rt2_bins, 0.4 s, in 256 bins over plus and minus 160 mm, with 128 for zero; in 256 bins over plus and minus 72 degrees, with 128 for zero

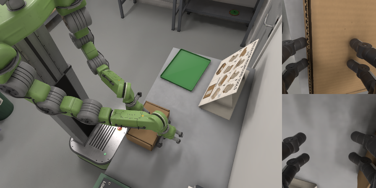R 660 10 859, 24 21 -95, -97 0 -24, 65, tips 18 -41 146, 18 40 146, -18 40 147, -18 -41 147. L 464 32 880, 27 -1 -96, 96 0 27, 61, tips 19 38 147, 18 -40 146, -18 -41 146, -18 38 146. Base. Camera 769 -392 1900, -31 47 -83, 90 44 -9

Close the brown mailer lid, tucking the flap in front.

0 123 128 129 128 128 128 118 128 128 128 128 129 129 128 129 128 128 128 128 128 128 128 128 127 128 164 128 128 128 128 129 128 128 131 128 128 128 128 128 128 128
